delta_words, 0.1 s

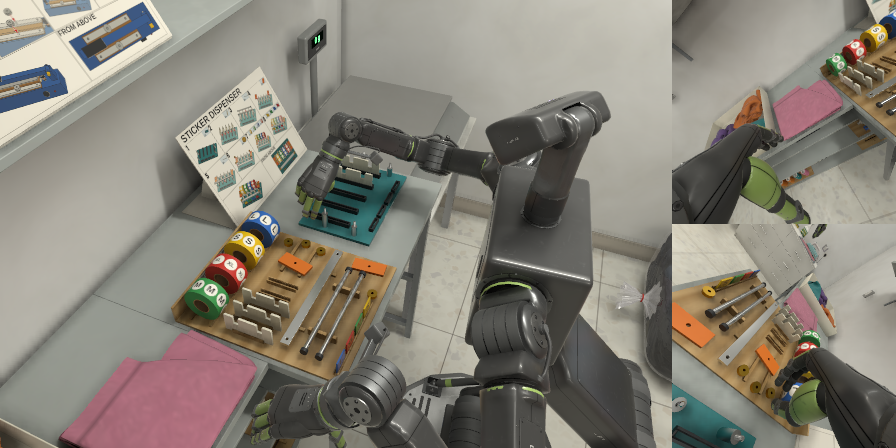R -55 893 1018, -26 96 9, -39 -2 -92, 16, tips 15 32 125, 24 62 126, 7 63 126, -9 40 66, -21 39 59. L -49 773 378, 1 100 0, 95 -1 -31, 96, tips 15 12 123, 21 -106 124, 4 -106 125, -13 -107 122, -28 -104 102. Base. Camera 1792, 0 68 73, 100 0 0

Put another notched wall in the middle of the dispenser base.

R left 22 down 3 near 51 tipright 1 close 1t500499500i500500500m500501500r500500500l500500500 L right 0 B500500500
